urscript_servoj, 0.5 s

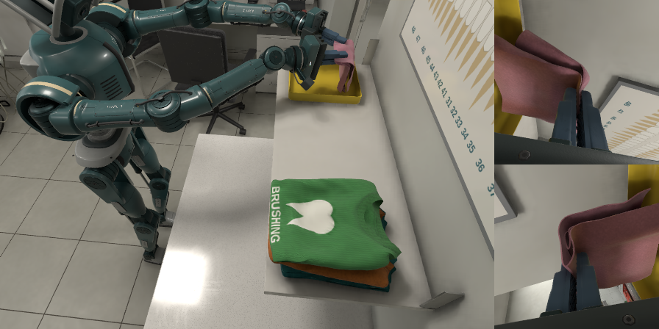R joints 96 4 -80 39 -140 24 -43, 807 -9 1349, 94 32 -10, -11 1 -99, 3. L joints 99 10 -94 31 -41 17 -130, 815 68 1348, 84 -53 -10, 10 -2 99, 4. Torso joints 506. Base. Camera 597 -778 1813, -5 62 -78, 100 7 0
servoj([1.6681, 0.0673, -1.3947, 0.6849, -2.4503, 0.4117, -0.7450]) # right
rq_move(247) # right
servoj([1.7355, 0.1822, -1.6339, 0.5423, -0.7182, 0.3002, -2.2725]) # left
rq_move(246) # left
set_torso([0.506])
set_base([0.000, 0.000, 0.0000])

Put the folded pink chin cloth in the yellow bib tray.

servoj([1.7041, 0.1693, -1.3835, 0.9163, -2.2715, 0.6582, -0.7793]) # right
rq_move(255) # right
servoj([1.9453, 0.2911, -2.0177, 0.8507, -0.7503, 0.2747, -1.7843]) # left
rq_move(243) # left
set_base([0.000, 0.000, -0.0001])
